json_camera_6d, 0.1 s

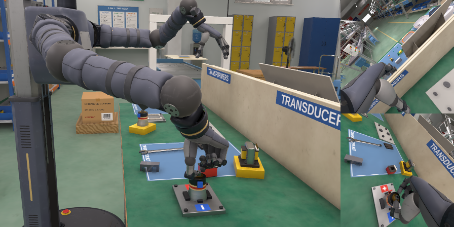R 64 138 678, -3 97 24, 60 -17 78, 11, tips 18 28 106, 18 66 108, 7 43 73, -10 41 65, -21 39 59. L 174 -241 1284, -2 97 24, -100 -3 1, 96, tips 15 12 123, 21 -106 124, 4 -106 125, -13 -107 122, -28 -104 102. Base. Camera 358, 2 -97 -24
{"right": {"position": [0.064, 0.138, 0.678], "rotation": [-0.800, -0.163, 0.577, 0.599, -0.174, 0.781], "gripper": 0.011, "thumb": [0.018, 0.028, 0.106], "index": [0.018, 0.066, 0.108], "middle": [0.007, 0.043, 0.073], "ring": [-0.010, 0.041, 0.065], "little": [-0.021, 0.039, 0.059]}, "left": {"position": [0.174, -0.241, 1.284], "rotation": [-0.017, 0.242, -0.970, -1.000, -0.027, 0.010], "gripper": 0.096, "thumb": [0.015, 0.012, 0.123], "index": [0.021, -0.106, 0.124], "middle": [0.004, -0.106, 0.125], "ring": [-0.013, -0.107, 0.122], "little": [-0.028, -0.104, 0.102]}, "base": [0.000, 0.000, 0.000]}

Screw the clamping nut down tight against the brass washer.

{"right": {"position": [0.064, 0.136, 0.677], "rotation": [-0.757, -0.175, 0.630, 0.653, -0.163, 0.739], "gripper": 0.011, "thumb": [0.018, 0.028, 0.106], "index": [0.017, 0.065, 0.107], "middle": [0.007, 0.043, 0.073], "ring": [-0.010, 0.040, 0.066], "little": [-0.021, 0.039, 0.060]}, "left": {"position": [0.174, -0.241, 1.284], "rotation": [-0.017, 0.242, -0.970, -1.000, -0.027, 0.011], "gripper": 0.096, "thumb": [0.015, 0.012, 0.123], "index": [0.021, -0.106, 0.124], "middle": [0.004, -0.106, 0.125], "ring": [-0.013, -0.107, 0.122], "little": [-0.028, -0.104, 0.102]}, "base": [0.000, 0.000, 0.000]}
